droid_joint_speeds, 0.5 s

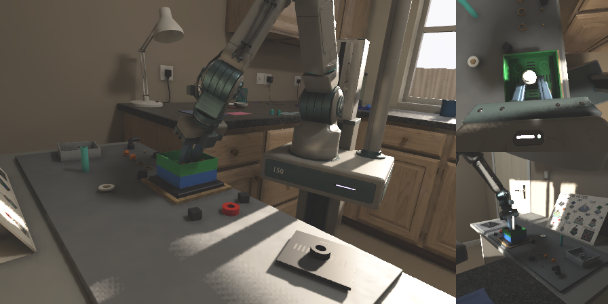R joints 2 26 -12 121 -39 41 -57, 444 -195 87, -12 -48 -87, -97 25 0, 23. Torso joints 476. Camera 965 258 295, -81 -53 -26, -56 83 7

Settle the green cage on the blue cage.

[0.00, 0.00, 0.01, 0.00, 0.01, 0.01, -0.01, 0.65, 0.000]
